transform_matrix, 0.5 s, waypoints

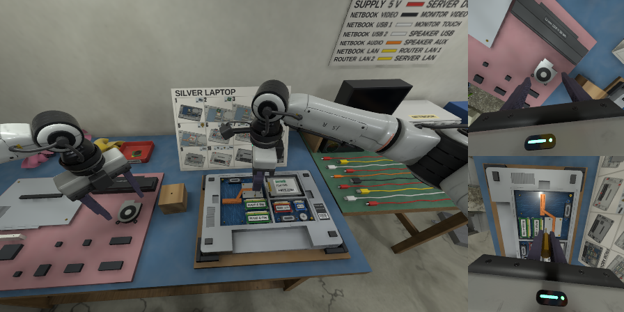R 448 -67 926, 1 1 -100, 100 -6 1, 17. L 403 318 890, 0 0 -100, 75 -67 0, 82. Base. Head 0 45. Camera 150 0 1336, 71 0 -71, 0 -100 0
right matrix: 0.062 0.998 0.007 0.448 0.998 -0.062 0.007 -0.067 0.007 0.007 -1.000 0.926; gripper: 0.017
left matrix: 0.666 0.746 0.005 0.403 0.746 -0.666 -0.001 0.318 0.002 0.004 -1.000 0.890; gripper: 0.082
base: 0.000 0.000 0.000
head: -0.001 0.785

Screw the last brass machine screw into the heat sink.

right matrix: 0.041 0.999 0.003 0.448 0.999 -0.041 -0.002 -0.067 -0.002 0.003 -1.000 0.931; gripper: 0.000
left matrix: 0.666 0.746 0.003 0.404 0.746 -0.666 -0.001 0.318 0.002 0.003 -1.000 0.889
